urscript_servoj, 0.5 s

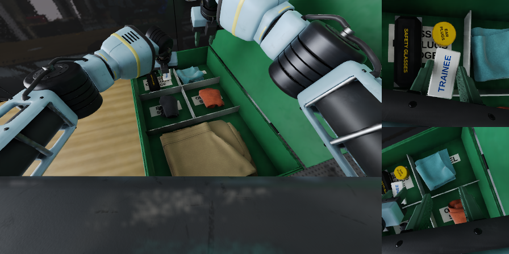R joints 115 -3 -70 31 -116 79 22, 738 -50 242, 41 7 -91, 18 -98 0, 45. L joints 105 7 -87 43 -117 67 49, 742 120 96, 45 6 -89, 15 -99 0, 39. Torso joints 440. Base. Head 0 58. Camera 164 0 518, 53 0 -85, 0 -100 0
servoj([1.9985, -0.0551, -1.2174, 0.5441, -2.0252, 1.3804, 0.3871]) # right
rq_move(150) # right
servoj([1.8266, 0.1185, -1.5204, 0.7426, -2.0378, 1.1659, 0.8609]) # left
rq_move(164) # left
set_torso([0.440])
set_base([0.000, 0.000, 0.0000])
set_head([0.0019, 1.0100])

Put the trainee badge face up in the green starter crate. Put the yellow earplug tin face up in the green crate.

servoj([1.7566, 0.0437, -1.5312, 0.5881, -2.0491, 1.0670, 0.8128]) # left
rq_move(173) # left
